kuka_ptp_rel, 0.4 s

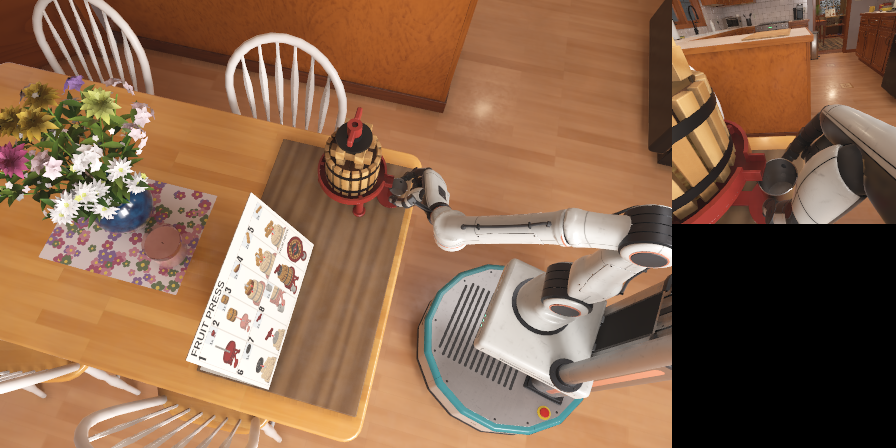R joints -8 -6 138 -92 52 156, 574 -96 836, 65 -3 -76, -1 -100 3, 31, tips 21 30 176, 22 102 178, 9 64 89, -14 61 79, -31 59 72. Torso joints 318. Base. Camera 429 574 2086, 19 -35 -92, -88 -47 0

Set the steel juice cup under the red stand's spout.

PTP_REL {A1 -0.29, A2 2.97, A3 -2.08, A4 -0.65, A5 0.09, A6 1.14}
GRIP(15.8)
SET_thumb({thumb_x 1.2, thumb_y -0.1, thumb_z 0.6})
